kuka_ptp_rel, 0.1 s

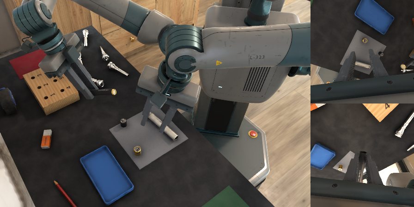R joints 44 114 -25 118 139 -91 120, 313 -469 106, 2 43 -90, -98 19 7, 19. L joints 133 -10 -99 79 138 -72 75, 430 -262 148, -4 -22 -98, -13 -97 22, 38. Torso joints 400. Camera 873 -203 738, -65 -8 -75, -15 99 2

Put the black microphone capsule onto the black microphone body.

R: PTP_REL {A1 1.07, A2 -0.16, A3 -1.04, A4 -0.96, A5 0.36, A6 -0.70, A7 -2.45}
R: GRIP(0.0)
L: PTP_REL {A1 -0.05, A2 -1.21, A3 -0.07, A4 1.42, A5 -0.42, A6 3.46, A7 1.13}
